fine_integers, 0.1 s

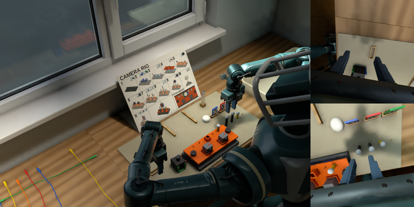R 431 -180 122, 0 0 -100, 0 -100 0, 31. L 393 299 115, 0 0 -100, 100 -9 0, 60. Base. Camera -318 773 1188, 62 -43 -65, -61 -79 -5
43126,-17953,12243,-31392,-33,-52,3052,39262,29900,11540,23178,21161,38,6001,0,0,0

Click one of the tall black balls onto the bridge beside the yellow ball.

43827,-20703,10743,-31429,-33,-51,3052,39270,29886,11546,23177,21160,45,6001,11,7,2
